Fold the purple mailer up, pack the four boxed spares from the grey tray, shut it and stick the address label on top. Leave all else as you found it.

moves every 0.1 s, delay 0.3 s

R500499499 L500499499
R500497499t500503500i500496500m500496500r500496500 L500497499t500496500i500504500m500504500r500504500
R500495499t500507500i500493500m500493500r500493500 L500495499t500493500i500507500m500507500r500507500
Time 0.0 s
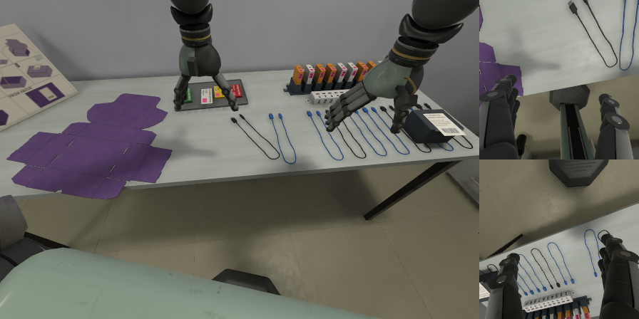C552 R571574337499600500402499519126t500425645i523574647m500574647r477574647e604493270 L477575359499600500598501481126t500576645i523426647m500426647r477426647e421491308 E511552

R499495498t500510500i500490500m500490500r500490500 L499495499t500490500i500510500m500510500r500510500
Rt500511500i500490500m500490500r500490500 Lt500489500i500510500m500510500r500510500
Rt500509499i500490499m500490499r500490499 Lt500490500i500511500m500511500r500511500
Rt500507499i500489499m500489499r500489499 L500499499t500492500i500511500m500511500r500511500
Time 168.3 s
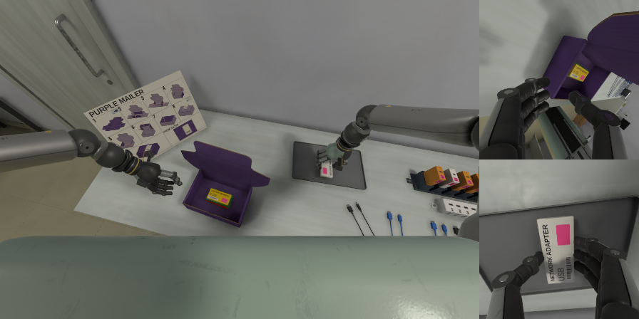C560 R596679351497600501402497519045t500467645i523530646m500530646r477530646e619560299 L436666320558581492581443515030t500525645i523477647m500477647r477477646e361558276 E500560

R464491450499485500500e511502486
R463495449499486501500
R464495449499486501500
R463495449500485500500
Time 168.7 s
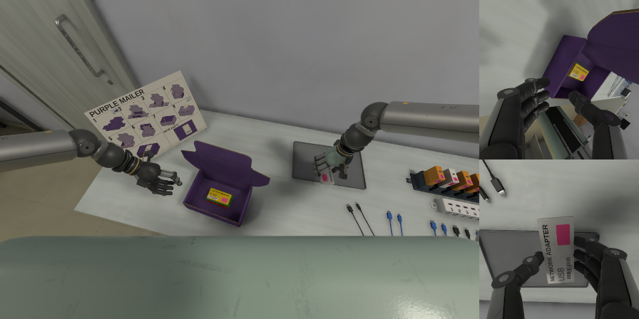C560 R583672334497600500400497501045t500467645i523530646m500530646r477530646e627555291 L436666320558581492581443515030t500525645i523477647m500477647r477477646e361558277 E500560

R463495448500485500500
R460495450500484501500
R457495455499482500500e477507527
R451496467499479500500e462507541
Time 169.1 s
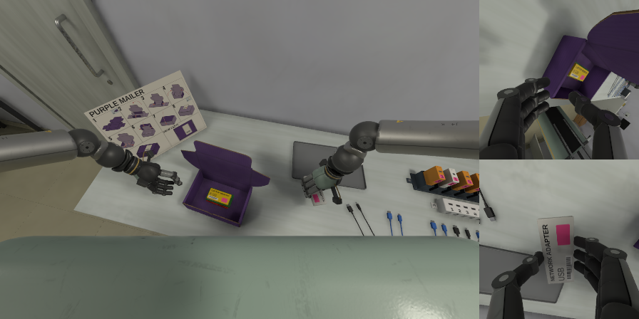C560 R567670312497600500402497479045t500467645i523530646m500530646r477530646e627558290 L436666320558581492581443515030t500525645i523477647m500477647r477477646e361558277 E500560

R443498480500476500500
R439499491500474500500
R437499498499474500500
R439499505499477500500e433503534
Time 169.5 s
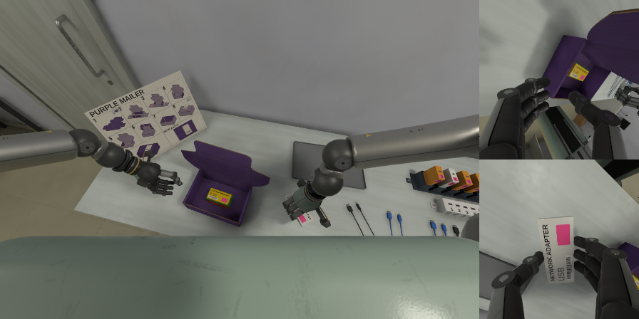C560 R546669297497600499413497450045t500467645i523530646m500530646r477530646e612562306 L436666320558581492581444515030t500525645i523477647m500477647r477477646e361558277 E500560

R439499510500479501500
R440499517500482501500
R443499521500486500500
R444498523500487500500
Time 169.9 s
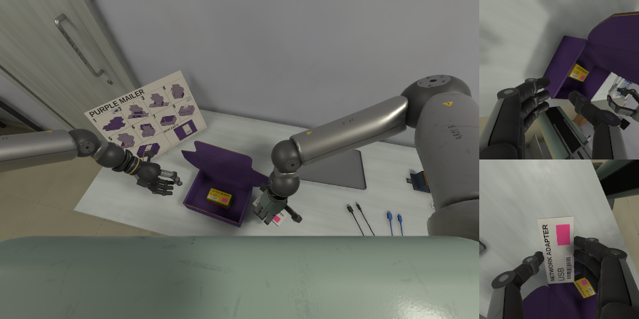C560 R515669300498600497440496420045t500467645i523530646m500530646r477530646e582565321 L437667320558581492581443515030t500525645i523477647m500477647r477477646e362558277 E500560

R443499523500486501500e444496504
R445504523500487501500
R450513521501488501500
R467532513501492501500
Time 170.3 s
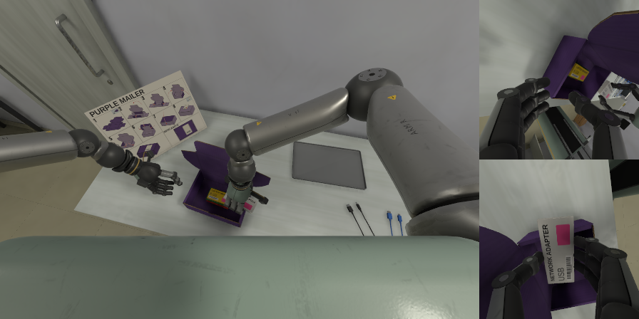C560 R490669310499600496458496410045t500467645i523530646m500530646r477530646e558565325 L437667320558581492581443515030t500525645i523477647m500477647r477477646e362558277 E500560

R486547505501496500500
R498538501
R502519500501500501500
R502507499
